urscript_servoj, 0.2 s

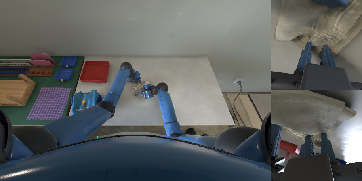R joints -8 1 93 38 -76 74, 485 -24 27, 21 64 -74, -89 -19 -41, 19. L joints -17 27 64 20 -80 -158, 590 -18 25, 8 -38 -92, -10 92 -39, 22. Torso joints 686. Base. Camera 94 0 813, 47 0 -88, 1 -100 0
servoj([-0.1382, 0.0148, 1.6223, 0.6719, -1.3230, 1.2978]) # right
rq_move(202) # right
servoj([-0.2940, 0.4710, 1.1130, 0.3537, -1.3988, -2.7570]) # left
rq_move(194) # left
set_torso([0.686])
set_base([0.000, 0.000, 0.0000])

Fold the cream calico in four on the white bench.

servoj([-0.1280, 0.0104, 1.6432, 0.6716, -1.3430, 1.3003]) # right
servoj([-0.2831, 0.4599, 1.1432, 0.3549, -1.4203, -2.7607]) # left
set_base([0.000, 0.000, 0.0001])
